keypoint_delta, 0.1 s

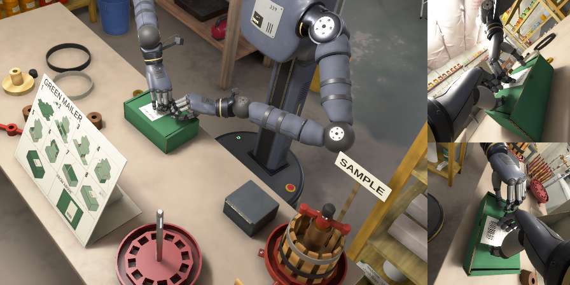R -75 1049 1173, -6 100 7, 46 9 -88, 54, tips 15 14 125, 20 84 125, 3 82 125, -12 81 122, -27 82 109. L -15 1045 1101, -67 74 -4, 73 66 -17, 15, tips 15 -33 124, 21 -62 125, 4 -63 125, -12 -63 121, -28 -65 110. Base. Camera 1140, 7 73 68, 100 -10 0

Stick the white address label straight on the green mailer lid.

R517505518503500499500500507t500500500i501498501m501501501r500499500l500500500 L498512499527523494480483505t504532502r500500500l500500500 B500500500
